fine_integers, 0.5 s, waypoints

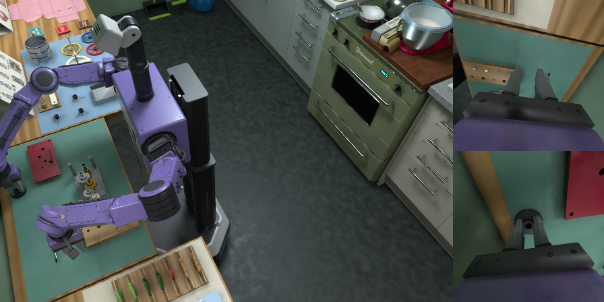R 617 -93 21, 0 0 -100, -100 0 0, 22. L 442 330 140, 0 0 -100, 100 0 0, 30. Base. Camera 229 988 1309, -28 -54 -79, -90 44 1
61731,-9278,2086,22217,-22201,-13,2228,44158,33014,14021,-22200,-22206,-2,3019,0,0,0

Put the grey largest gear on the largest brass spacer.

61409,-9159,3678,22194,-22178,-1,35,44153,33010,14024,-22203,-22207,-6,3019,14,0,0
